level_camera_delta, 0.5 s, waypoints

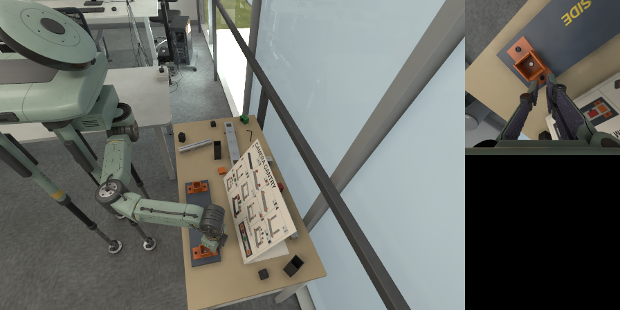R -36 877 285, 0 100 0, 45 0 89, 14. Base. Camera 939, 3 76 65, 100 -4 0

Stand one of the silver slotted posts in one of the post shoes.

R481454611496484514538
